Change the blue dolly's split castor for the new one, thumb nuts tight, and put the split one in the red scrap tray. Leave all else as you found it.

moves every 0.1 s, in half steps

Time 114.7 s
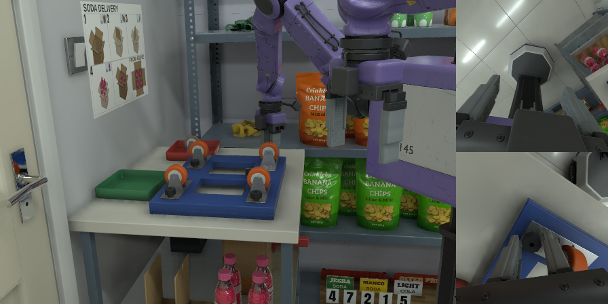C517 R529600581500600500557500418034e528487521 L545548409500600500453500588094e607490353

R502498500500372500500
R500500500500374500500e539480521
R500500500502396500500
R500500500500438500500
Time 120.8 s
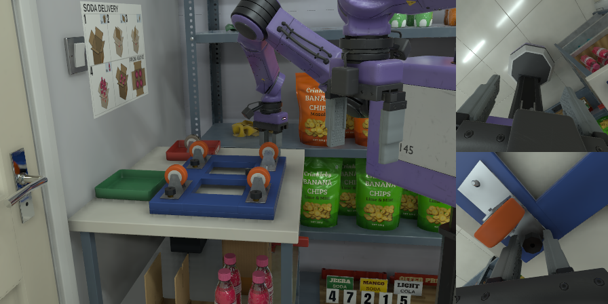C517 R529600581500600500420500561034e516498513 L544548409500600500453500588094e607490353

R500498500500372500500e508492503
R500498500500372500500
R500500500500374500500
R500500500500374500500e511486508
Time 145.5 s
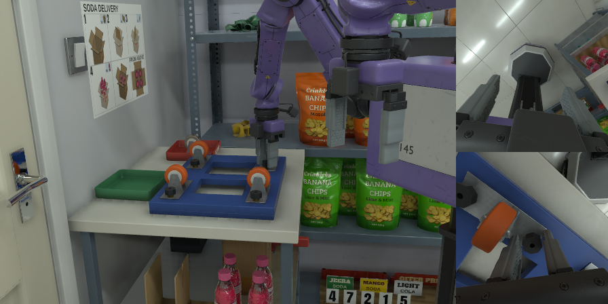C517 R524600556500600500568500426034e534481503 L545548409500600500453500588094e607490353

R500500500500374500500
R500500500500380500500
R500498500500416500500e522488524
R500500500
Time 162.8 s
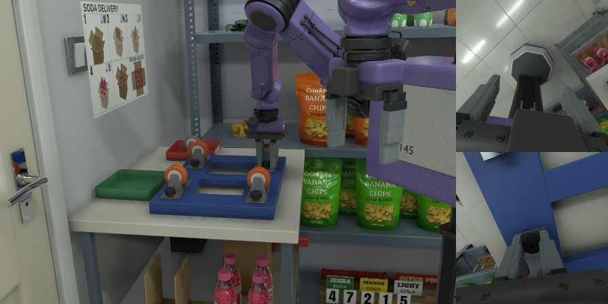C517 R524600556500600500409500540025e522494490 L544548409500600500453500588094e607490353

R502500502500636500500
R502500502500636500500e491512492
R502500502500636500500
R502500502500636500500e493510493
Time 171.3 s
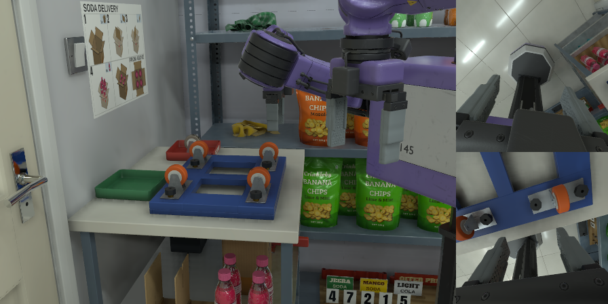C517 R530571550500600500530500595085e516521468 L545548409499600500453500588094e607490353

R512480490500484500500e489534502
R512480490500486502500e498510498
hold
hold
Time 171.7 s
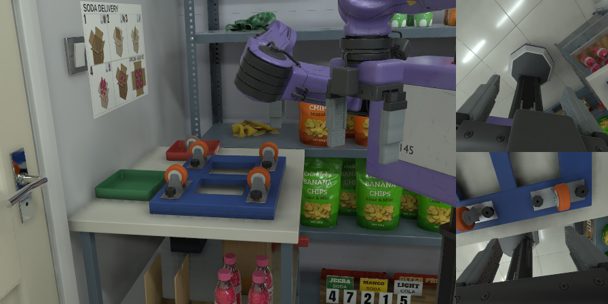C517 R531568549500600500523500597094e515525468 L545548409500600500453500588094e607490353

hold
hold
hold
hold
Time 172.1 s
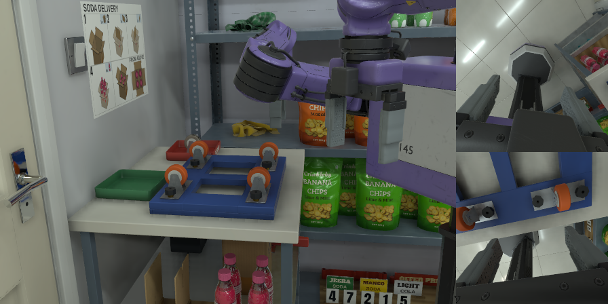C517 R531568549500600500523500597094e515525468 L544548409500600500453500588094e607490353

hold
hold
hold
hold
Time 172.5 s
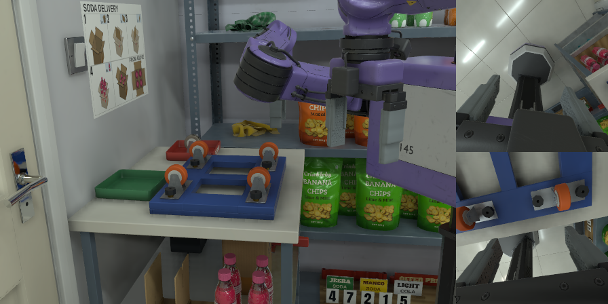C517 R531568549500600500523500597094e515525468 L544548409500600500453500588094e607490353

R500500500
hold
hold
hold
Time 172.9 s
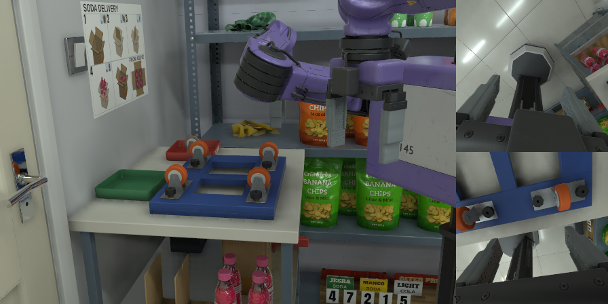C517 R531568549500600500523500597094e514525468 L545548409500600500453500588094e607490353

done
